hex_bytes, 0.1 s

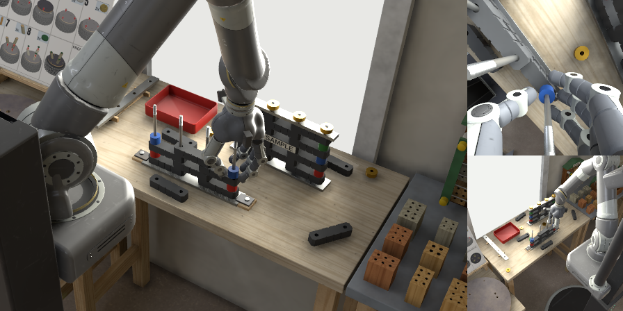R 59 1041 1227, -3 100 8, 94 0 34, 31, tips 0 -25 175, 30 13 176, 0 29 178, -30 14 176. Base. Camera 1975, 4 63 77, 100 -6 0

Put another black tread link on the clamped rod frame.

800800800800800800BAB80080080080081E80B8007EA7FD80081880B800800800
